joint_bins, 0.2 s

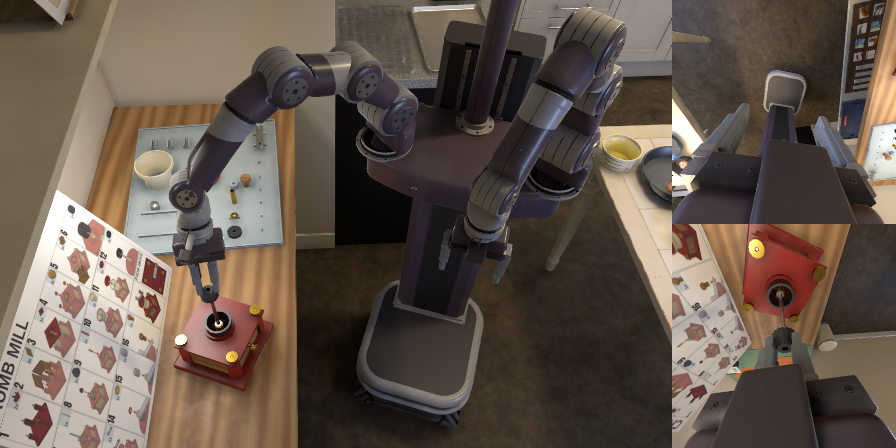R joints 39 37 22 75 29 41 91, 496 -448 258, 31 16 -94, -47 88 -1, 23. L joints -25 7 16 117 0 40 25, 346 56 336, 0 0 -100, 0 -100 0, 94. Torso joints 880. Base. Camera 1048 -1 1292, -60 -18 -78, -30 95 0

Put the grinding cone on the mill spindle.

128 130 129 127 129 126 127 0 128 128 128 128 128 128 128 255 128 128 128 128
